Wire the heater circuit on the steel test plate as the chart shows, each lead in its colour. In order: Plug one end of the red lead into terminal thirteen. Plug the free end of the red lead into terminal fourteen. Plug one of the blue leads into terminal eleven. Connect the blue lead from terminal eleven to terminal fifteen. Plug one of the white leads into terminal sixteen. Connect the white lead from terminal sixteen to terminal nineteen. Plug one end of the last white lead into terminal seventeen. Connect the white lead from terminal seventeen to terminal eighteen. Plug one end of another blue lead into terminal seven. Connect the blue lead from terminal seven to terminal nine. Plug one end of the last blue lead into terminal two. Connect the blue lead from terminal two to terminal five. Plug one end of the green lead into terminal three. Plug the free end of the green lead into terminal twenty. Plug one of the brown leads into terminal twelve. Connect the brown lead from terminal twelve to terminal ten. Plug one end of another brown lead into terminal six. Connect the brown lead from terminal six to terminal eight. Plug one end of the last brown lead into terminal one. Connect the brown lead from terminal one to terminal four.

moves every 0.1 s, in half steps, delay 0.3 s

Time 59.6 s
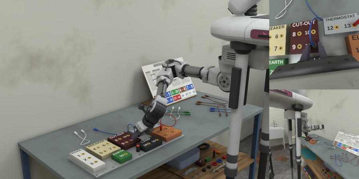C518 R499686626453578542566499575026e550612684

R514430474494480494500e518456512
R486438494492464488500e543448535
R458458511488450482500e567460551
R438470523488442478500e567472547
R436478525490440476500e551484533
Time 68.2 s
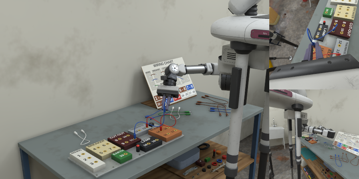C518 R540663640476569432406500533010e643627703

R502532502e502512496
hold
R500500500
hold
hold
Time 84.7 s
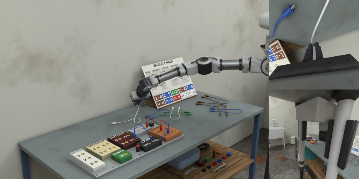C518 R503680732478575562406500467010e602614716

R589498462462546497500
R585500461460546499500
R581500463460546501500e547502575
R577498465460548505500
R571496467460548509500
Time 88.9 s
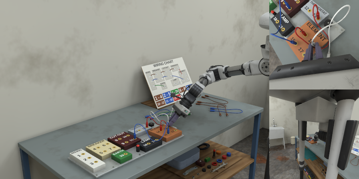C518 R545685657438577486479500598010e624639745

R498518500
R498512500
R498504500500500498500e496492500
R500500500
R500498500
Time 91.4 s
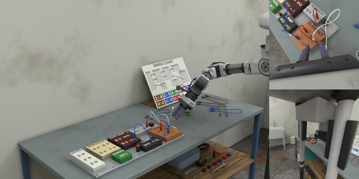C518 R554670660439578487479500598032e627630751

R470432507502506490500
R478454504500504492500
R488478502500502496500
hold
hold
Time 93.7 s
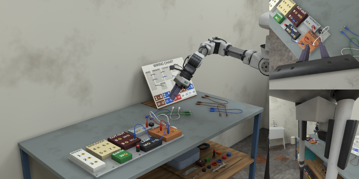C518 R547648662450586493488500599032e621592745

R486516502497530452500
R486522502495532450500
R486528504493532450500e461526441
R486540502489532452500e463538443
R484552504487532454500e467550445
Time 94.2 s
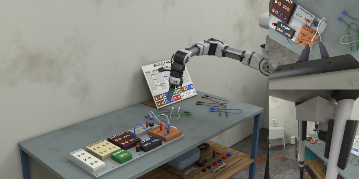C518 R544650663483599501512501599032e610595731

R486570504485530456500e473564450
R486584504485530460500e475572450
R488588504485526466500e479572450
R490584504486520474500e487564454
R494570502490514482500e495550464
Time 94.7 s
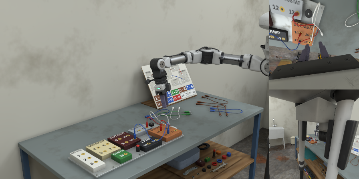C518 R540663663525596489540500592032e602609716

R496548502494508490500
R498526500
hold
hold
hold
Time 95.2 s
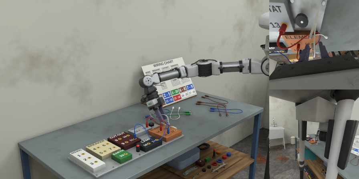C518 R538681664540588475552500585032e600621707

R514506508502500502500
R532514515504500506500
R550522523504502508500
R560528527504500508500e540506593
R556534525504500508500e537506577
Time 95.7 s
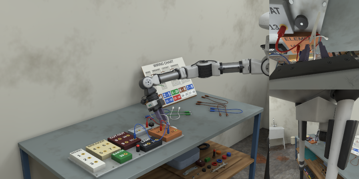C518 R540682664539589477552500585032e601621714

R546538519504500506500e531512555
R528544510502500502500e518518526
R508536504
R502528500500500500497
R500520500500500500496
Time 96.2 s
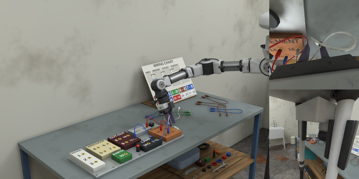C518 R553691670533592480552500585032e610624731

R500512500500500500508
hold
hold
hold
hold
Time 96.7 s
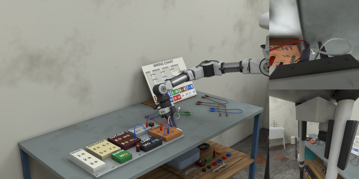C518 R553695670532592479553501585028e610626731

hold
hold
hold
hold
hold
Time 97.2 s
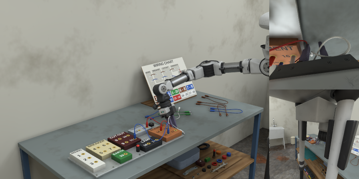C518 R553695671532592479552501585030e610626731

R502506502502500498490
R500502502502500498490
R500502500502500498490
R500504500502500500490
R502504502502500500490
R502504502502500500490
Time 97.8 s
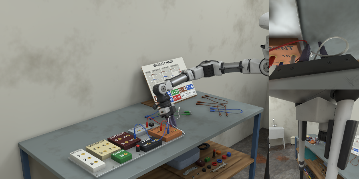C518 R553695670533592479552501585020e610626731

R502504502502500498491
R502504502502500498495
hold
hold
hold
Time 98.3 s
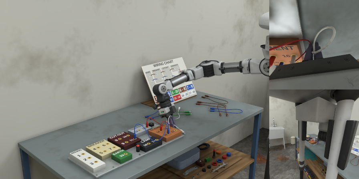C518 R553695670533592479553500585004e610626731

R502484502500500500522
R502464502
R500452502
R498454502e496472502
R500472500
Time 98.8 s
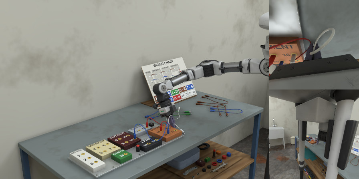C518 R554692671532592479553501585004e610624732

R500490500
hold
hold
hold
hold
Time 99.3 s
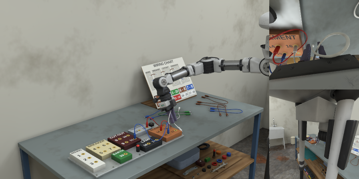C518 R553686671533592480553500585026e610621732

hold
hold
hold
R500502498
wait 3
R500482500
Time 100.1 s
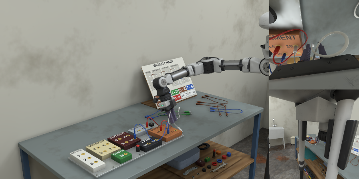C518 R553686671533592479553500585026e610621732

R504464502
R518452512502508502500
R536452525502516502500
R549470535504520504500e547478567
R553494535504522504500e553484567
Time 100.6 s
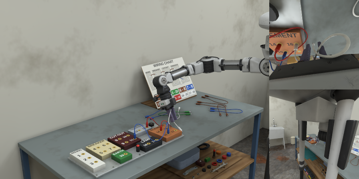C518 R554681671532592479553500585026e611618735

R540514525502516504500
R522522514500508502500
R510516506
hold
R500500502500500500500
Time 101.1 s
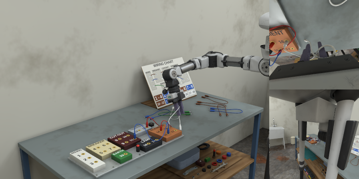C518 R565679678526594478566500575026e621616748

hold
hold
R500502496502510502500
R498504490506524506500
R496508482510538508500
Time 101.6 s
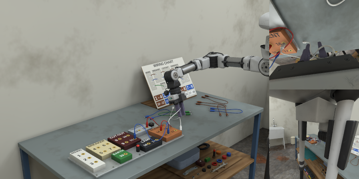C518 R566680678526594477567500575026e622616748

R492510476512550510500e504482504
R492512472516558510500e494474496
R493512470518562508500e486470488
R493518468520562506500
R491514470520562504500
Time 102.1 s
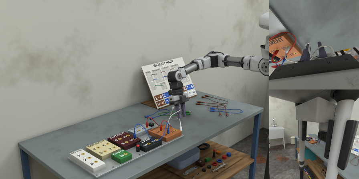C518 R565682674512597479586500551026e622613749

R492520472518558502500
R492520476516550500500e471488463
R496528486512532500500e477500470
R498536494506516500500e486510482
R500536498e492516494
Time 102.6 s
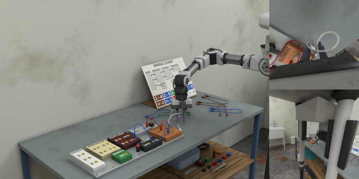C518 R563686667500600494600500499026e615608741

R500524500
hold
hold
R500500500
hold
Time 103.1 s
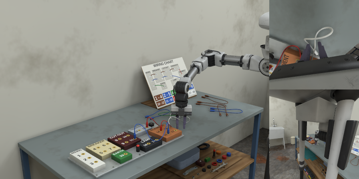C518 R562694665500600498599500488026e613611738

R500500500500500500474
hold
hold
hold
hold
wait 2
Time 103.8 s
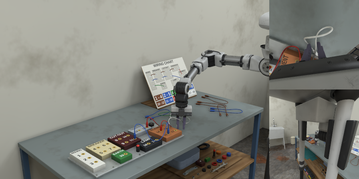C518 R562694665500600498599500488006e613611738

hold
R500480500500500500524
R500460500
R500452500
R500456500
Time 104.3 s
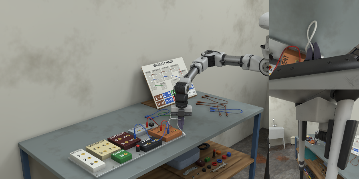C518 R562693665500600498599500488002e613610738

R498472500e504480504
hold
R500500500
hold
hold
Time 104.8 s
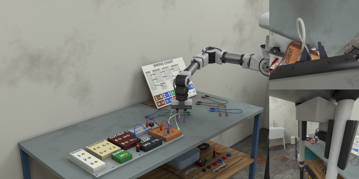C518 R562684665500600497599500488026e614606739

hold
R500482500498500500506
R498468500492500500500
R494476500478496504500
R490494498462492505500
R486496500454492505500
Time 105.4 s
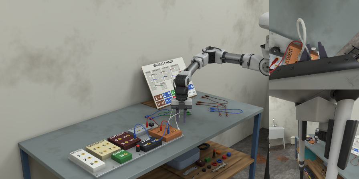C518 R562682665500600496599500488026e615605740

R486492500456492503500e545560545
R492502498466494503500e532544529
R496514498480498502500e520538514
R498514498492500500500e510524506
Re502508500
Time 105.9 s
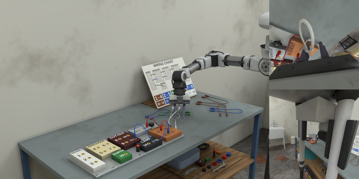C518 R559679665498593464600500494032e625618751

hold
R500500500
hold
R500498502
R502488510
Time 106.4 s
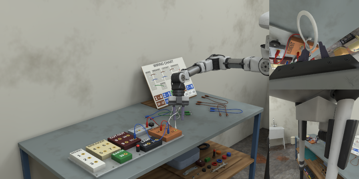C518 R559681664498591458600500495032e626621752

R502472520
R501458530
R501450536e518474518
R501456532e514474514
R502466524e514482512
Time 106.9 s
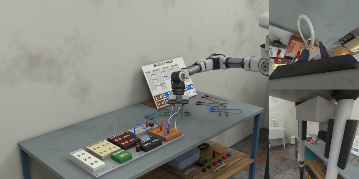C518 R559677667498591458600500495032e628619754

R500482512e510492508
Re502496502
R500502500
hold
hold
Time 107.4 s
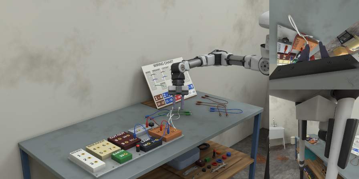C518 R560668673498591458600500495032e631615756

hold
hold
hold
hold
hold
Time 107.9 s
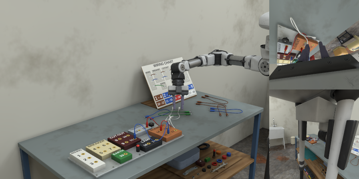C518 R560669673498591458600500495032e630615756

hold
hold
R500514488500498500500
R498530474502496500500
R499546460504494500500
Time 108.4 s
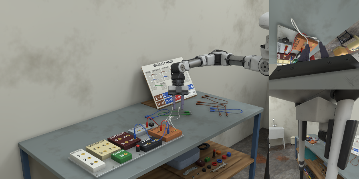C518 R560669673498591458600500495032e630615756

R497554452506492500500e465512467
R499562448508492500500
R499562450508494500500
R499560456506494500500
R499556466
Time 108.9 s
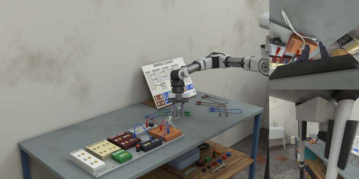C518 R559680663500593462600500500032e623618750

R500548480502498500500e488520482
R502546490e494514490
R502554492
R504560492
R494506500500500498500
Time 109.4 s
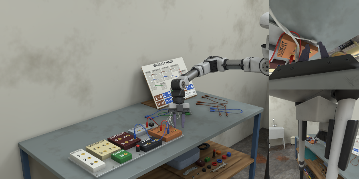C518 R559689657499593464600502502031e619622745

hold
hold
R498508496
hold
hold
